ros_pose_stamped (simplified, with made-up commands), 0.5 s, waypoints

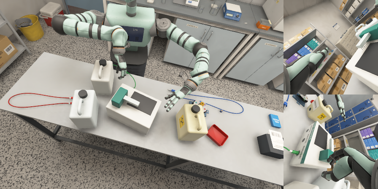R 490 -49 226, 16 -29 -94, 89 46 1, 28, tips 13 19 105, 20 60 105, 5 60 105. L 668 230 228, 33 -32 -89, -67 59 -46, 25, tips 47 -87 62, 23 -121 81, 4 -129 86. Base. Camera 1003 6 853, -52 10 -85, 1 99 11
right_pose: {position: {x: 0.4896, y: -0.0490, z: 0.2260}, orientation: {x: 0.513, y: 0.842, z: -0.082, w: 0.146}}
right_gripper: {position: 0.0283}
right_thumb: {thumb_x: 0.0125, thumb_y: 0.0189, thumb_z: 0.1047}
right_index: {index_x: 0.0202, index_y: 0.0599, index_z: 0.1050}
right_middle: {middle_x: 0.0053, middle_y: 0.0597, middle_z: 0.1052}
left_pose: {position: {x: 0.6676, y: 0.2299, z: 0.2278}, orientation: {x: -0.396, y: 0.888, z: -0.218, w: 0.087}}
left_gripper: {position: 0.0249}
left_thumb: {thumb_x: 0.0467, thumb_y: -0.0873, thumb_z: 0.0623}
left_index: {index_x: 0.0228, index_y: -0.1207, index_z: 0.0810}
left_middle: {middle_x: 0.0038, middle_y: -0.1289, middle_z: 0.0859}
base: {forward: 0.0000, left: 0.0000, turn_left: 0.000}

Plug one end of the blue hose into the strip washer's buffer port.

right_pose: {position: {x: 0.4613, y: 0.0524, z: 0.1940}, orientation: {x: 0.728, y: 0.676, z: -0.082, w: 0.080}}
right_gripper: {position: 0.0277}
right_thumb: {thumb_x: 0.0130, thumb_y: 0.0193, thumb_z: 0.1039}
right_index: {index_x: 0.0199, index_y: 0.0601, index_z: 0.1050}
right_middle: {middle_x: 0.0052, middle_y: 0.0598, middle_z: 0.1049}
left_pose: {position: {x: 0.6675, y: 0.2303, z: 0.2278}, orientation: {x: -0.396, y: 0.888, z: -0.219, w: 0.087}}
left_gripper: {position: 0.0252}
left_thumb: {thumb_x: 0.0460, thumb_y: -0.0872, thumb_z: 0.0622}
left_index: {index_x: 0.0227, index_y: -0.1208, index_z: 0.0809}
left_middle: {middle_x: 0.0032, middle_y: -0.1287, middle_z: 0.0852}
